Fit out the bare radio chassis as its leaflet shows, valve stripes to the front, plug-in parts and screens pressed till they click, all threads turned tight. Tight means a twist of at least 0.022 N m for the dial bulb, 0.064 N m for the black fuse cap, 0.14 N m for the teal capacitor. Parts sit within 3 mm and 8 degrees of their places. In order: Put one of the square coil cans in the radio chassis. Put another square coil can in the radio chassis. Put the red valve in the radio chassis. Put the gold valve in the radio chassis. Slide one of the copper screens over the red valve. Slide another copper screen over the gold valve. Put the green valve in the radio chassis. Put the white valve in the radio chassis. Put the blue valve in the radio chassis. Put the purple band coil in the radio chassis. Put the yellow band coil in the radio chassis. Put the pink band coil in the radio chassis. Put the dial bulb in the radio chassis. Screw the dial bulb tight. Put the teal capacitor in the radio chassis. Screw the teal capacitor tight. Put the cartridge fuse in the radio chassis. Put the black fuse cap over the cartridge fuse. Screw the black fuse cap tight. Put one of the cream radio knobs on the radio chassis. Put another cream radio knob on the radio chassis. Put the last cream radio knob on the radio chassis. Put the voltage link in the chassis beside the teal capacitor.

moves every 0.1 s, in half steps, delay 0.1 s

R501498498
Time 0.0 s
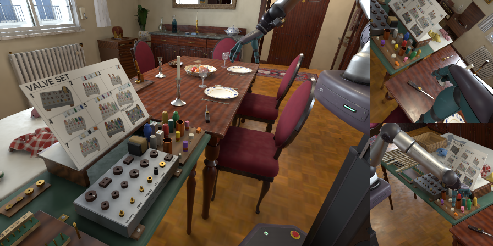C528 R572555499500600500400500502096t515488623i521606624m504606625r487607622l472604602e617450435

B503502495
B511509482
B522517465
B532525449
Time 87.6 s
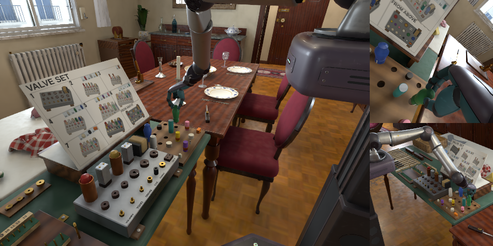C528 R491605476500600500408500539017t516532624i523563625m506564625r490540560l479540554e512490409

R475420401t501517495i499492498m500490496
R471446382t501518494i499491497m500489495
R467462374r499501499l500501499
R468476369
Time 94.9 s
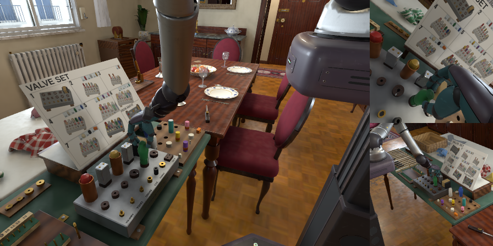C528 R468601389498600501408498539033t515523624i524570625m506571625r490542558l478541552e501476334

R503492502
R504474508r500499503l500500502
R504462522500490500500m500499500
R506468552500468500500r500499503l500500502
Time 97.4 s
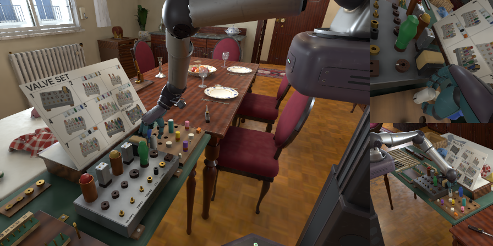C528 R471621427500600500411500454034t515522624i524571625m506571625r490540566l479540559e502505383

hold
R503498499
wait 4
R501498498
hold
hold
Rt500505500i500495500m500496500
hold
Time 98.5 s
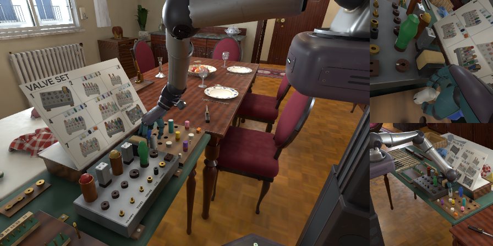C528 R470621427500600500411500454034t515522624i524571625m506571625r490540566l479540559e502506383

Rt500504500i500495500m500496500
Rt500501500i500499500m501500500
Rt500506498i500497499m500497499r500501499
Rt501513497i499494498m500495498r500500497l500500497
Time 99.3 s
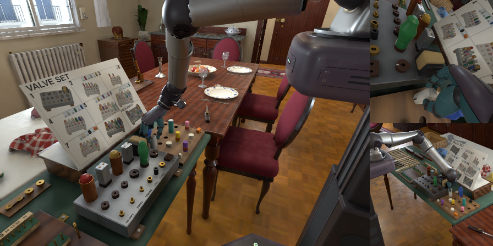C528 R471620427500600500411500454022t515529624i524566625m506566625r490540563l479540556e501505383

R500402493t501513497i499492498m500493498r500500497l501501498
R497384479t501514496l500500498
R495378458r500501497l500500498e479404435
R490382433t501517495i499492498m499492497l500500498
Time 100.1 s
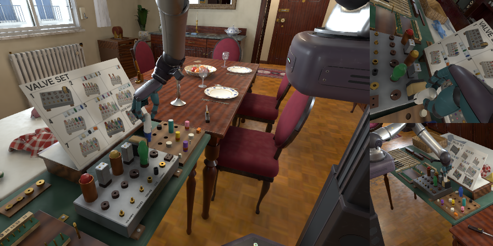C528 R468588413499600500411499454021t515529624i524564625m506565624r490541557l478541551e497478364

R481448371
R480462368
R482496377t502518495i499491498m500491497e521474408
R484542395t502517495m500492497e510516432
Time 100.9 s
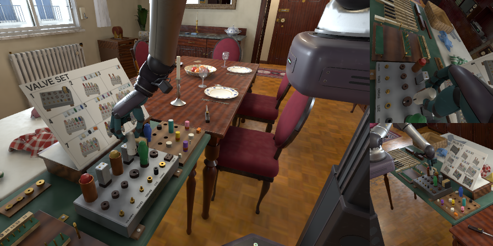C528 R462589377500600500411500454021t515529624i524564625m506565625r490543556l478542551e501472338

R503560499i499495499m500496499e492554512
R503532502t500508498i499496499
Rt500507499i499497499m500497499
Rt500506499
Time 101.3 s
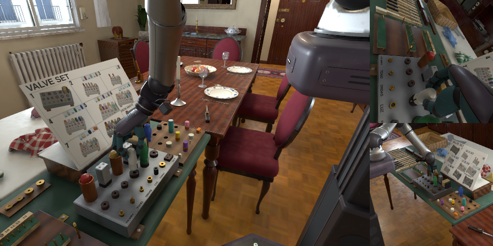C528 R462602376500600500411500454022t515528624i524565626m506565625r490543556l478542551e499482340

Rt501505499r499500501l500500501
Ri500498499m500498499r499500502l500499502
Rt500504499r500499502
R502502501t500505498r500499502l501499502
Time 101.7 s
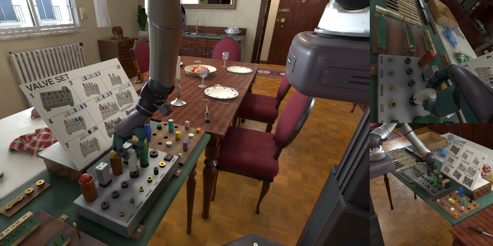C528 R462602376500600500411500454023t515527625i524565625m507565625r490543557l478541552e499482340

R502506501502502501500t500509498i499496499m500496499r500500501l501500501
R502508501t501513497i499494499m500494498r500501499l500501499
R503510502t502519495i498491498m499491497r500501498
R503510502m499491496l500501498
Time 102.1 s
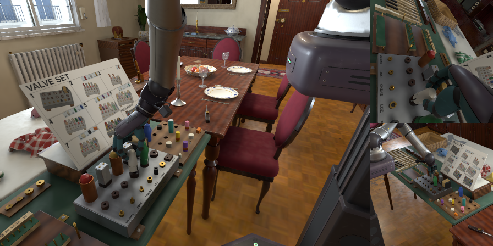C528 R462603376500600501411500455022t515528624i524565625m507566625r490542559l478541553e499483339

R503510502t501516496m500491497r500500498
Rt501512497i499493498m500493498
R502504501t501510497i500494498m500494498r500501499
Rt500508498i500496499m500496499
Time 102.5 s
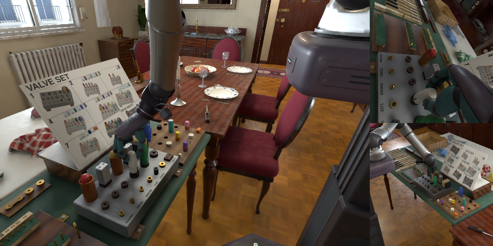C528 R462605377500600501411500455021t515529624i523564625m506565625r490542556l478542551e499484340

Rt500506499m500497499
Rr500499501l501499501
Ri499497499
Rt502516495i499493498m500493497r500499502l501499502
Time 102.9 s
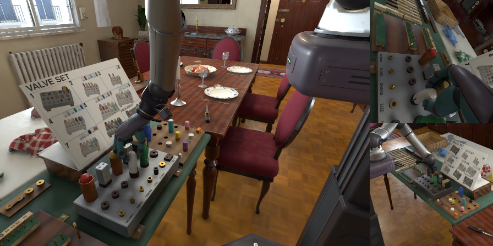C528 R462605377500600501411500455022t515528625i524564625m506565625r490543557l478541552e499484340

R503502499t503528490i498487496m500487495l500500501
R503506499t504536484i497483494m499483492
R503512499i497482494r500501499l500501499
R503516502m499482492r500501498
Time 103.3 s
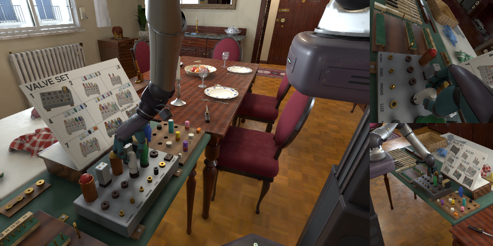C528 R462605376500600501411500455020t515530624i524564625m506565625r490542558l478541553e499484340

R503520502t504534485l500501499
R506524502t504533486l500500499
R506528502t504531487i497483494m500483493
R509528501t504530488i497484495m500485494
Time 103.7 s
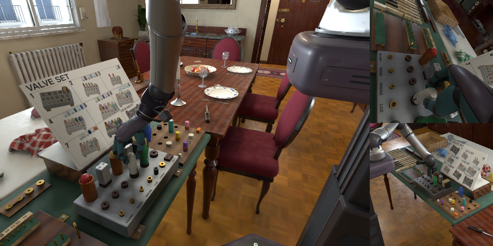C528 R462607377500600501411500455019t515530624i524564625m506565625r490543557l478542551e499485341

R506522502t503529489i497486495m499486495
R504516501t503528489
R503506502m499487495
R502498501t503529489m500486495
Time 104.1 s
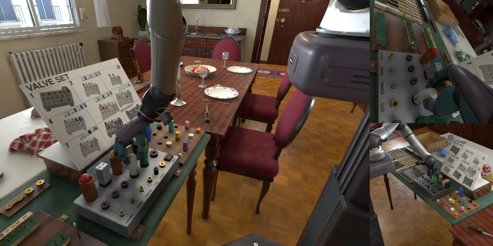C528 R462607376499600501411499455020t515529624i523563625m506564624r490543556l478542551e499486341

R502494501t504533486i498484494m500484493
R502492501500500500500t504534485i498483494
Rt504534486
Rt504533486i497484494
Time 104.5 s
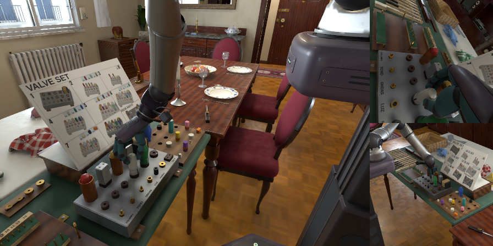C528 R462607377500600501411500454020t515529624i524563625m507564625r490543556l478542551e499485341

Rt504532487i497485495m499485494
Rt503530488m499486494
Rt503529489i497486495
Rt502521493i498490497m499490496
Rt501507498i500496499m500496499
Rt500499500i500501500m500501500
Rt500497500i500503500m501503500
Rt500496500i500505500m500505500
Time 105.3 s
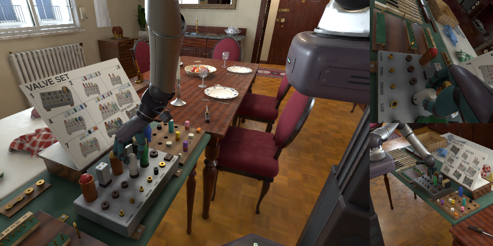C528 R462607376499600501411500454024t515527624i524565625m506566625r490543556l478542551e499485341

Rt500495500i500506500m500506500r500499502l501498502
Rt500497500i500504500m500502500r500498506l501497503
Rt500499500r500498506l500498505
R503496502r500499503
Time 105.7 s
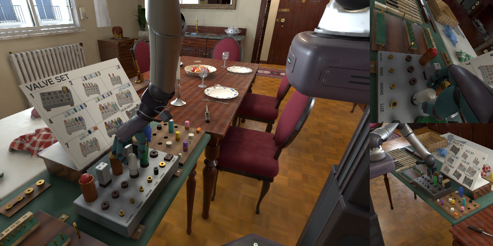C528 R462606376499600501411500454033t515522624i524571625m506571625r490541560l479539554e499485341

R503476502i500499500r500500502l500500502e502488494
R503452509r500500502l501500502e504466491
R503432536500496500500e500460510
R502430569500490500500r500500502l500500502e495466540
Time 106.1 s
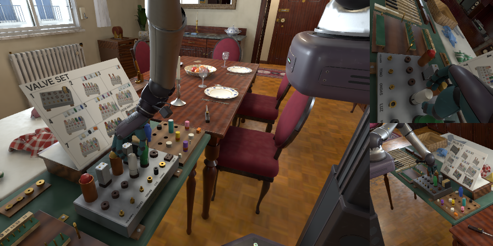C528 R462603377500600501411500454033t515523624i524570625m506570625r490541563l478539557e499483340

R502450605500486500500r500500502e488494571
R502480629498482499500l500500502
R503502642498478499500
R503514645498478499500
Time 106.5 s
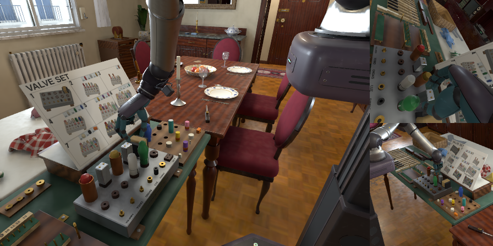C528 R462595394500600501415500447032t515523624i524570625m506570625r490541566l478539560e498480349

R503516645500478500500
R505516643500478500500e511568626
R505516646500476500500
R505520643500476500500
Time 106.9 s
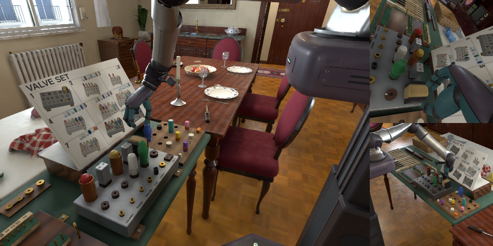C528 R461598417500600500423500437032t515523624i524570625m506570625r490541566l479539560e497489370

R502528639500478500500
R503538628500482500500
R504550594499488502500
R504556558
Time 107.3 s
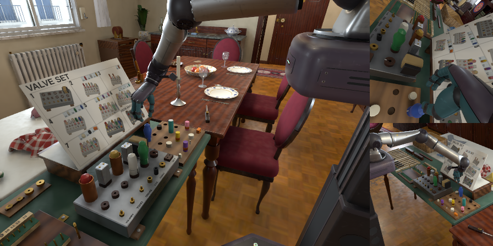C528 R461603440501600500431501428032t515523624i524570625m506570625r490541566l479539560e504501392

R502542526
hold
R500504500502500501500
R501500498
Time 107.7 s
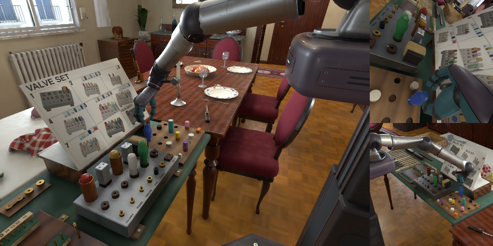C528 R461609445500600499432500426032t515523624i524570625m506570625r490541566l479539560e511511402

hold
hold
R501514498
R501526498
R503536499
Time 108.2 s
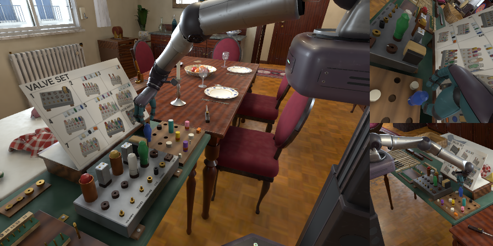C528 R461610445500600500432500426032t515523624i524570625m506570625r490541566l479539560e511511402

R502534501
R503524499
hold
hold
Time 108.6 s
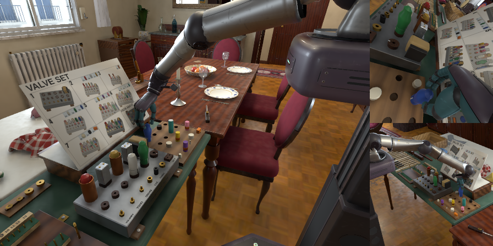C528 R461615445500600500432500426032t515523624i524570625m506570625r490541566l479539560e515516405

hold
hold
Rt500505500i500495500m500495500
hold
Rt500505500i499494500m500495500
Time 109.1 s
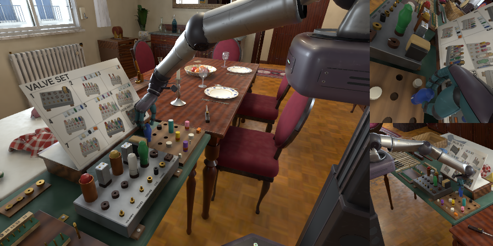C528 R461616446500600500432500426027t515525624i524567626m506567625r490541566l479539560e515516405

Rt500504500m500496500
Rt500504500
Rt500505499i500497499m500498499l500500499
Rt501512496i499493498m500494497r500500497l501500497
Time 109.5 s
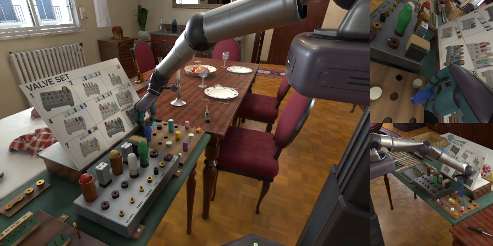C528 R461616445500600500432500426020t515529625i523563626m506564626r490541566l479539560e515516405

Rt502519494i499490497m499491496
R501490498t502518494r500500497l501501497
R501478498t502519494i498489497m499489496r500500497l501500497
R502456497l500500498
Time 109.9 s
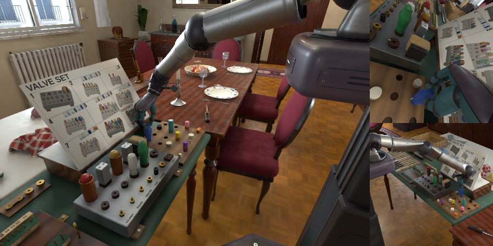C528 R461615446500600500432500426016t515531624i524562625m506563625r490540563l479539556e515516405

R504434493m500490496r500500497l500500498
R508414481t501517495i499491497m500491497r499500497l500500498
R512398460t501515495i499492497m500493497l500501498
R519398436t501513496i499493497m500494497r500501498l500501498
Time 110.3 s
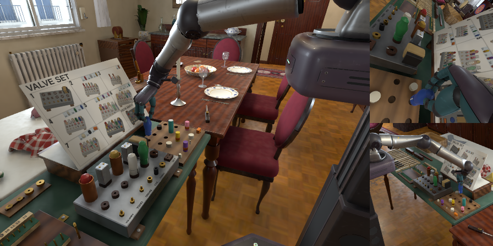C528 R462605444500600500432500427016t515531624i524561625m506562625r490540559l479539553e509508401

R527408414t501511497i499494498m500495498r500501498
R533424397t501510497l500501499
R538442386t501513496i499493498m500493497r500501499l500501499e465428384
R540458377l500501499
